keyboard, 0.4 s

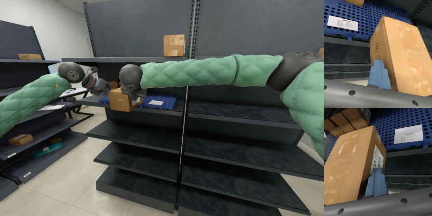R -143 169 572, -16 59 79, 97 22 3, 0. L -274 167 603, 51 62 59, 84 -24 -48, 0. Camera 1334, 0 38 93, 100 0 0

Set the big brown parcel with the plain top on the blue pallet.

R> d45 f5 w73 L> d44 f4 w73
